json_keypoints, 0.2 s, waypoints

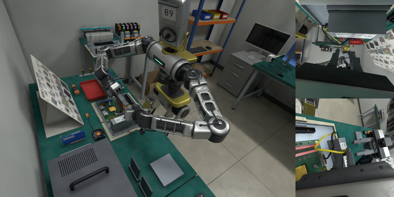R 357 67 137, -32 76 -57, 1 60 80, 11. L 356 123 147, -9 -87 -49, 98 -18 12, 31. Base. Camera 677 675 777, -47 -60 -64, -84 52 13
{"right": {"points": [396.4, -24.2, 205.2, 357.3, 57.2, 124.6, 357.6, 76.0, 149.4]}, "left": {"points": [367.7, 227.1, 205.6, 381.5, 118.3, 150.4, 331.2, 127.4, 144.0]}, "base": [0.0, 0.0, 0.000]}

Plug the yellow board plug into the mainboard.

{"right": {"points": [413.2, -14.0, 208.6, 369.7, 55.5, 120.4, 370.2, 70.2, 134.1]}, "left": {"points": [369.5, 247.6, 221.5, 383.1, 138.9, 166.4, 332.9, 147.9, 160.0]}}
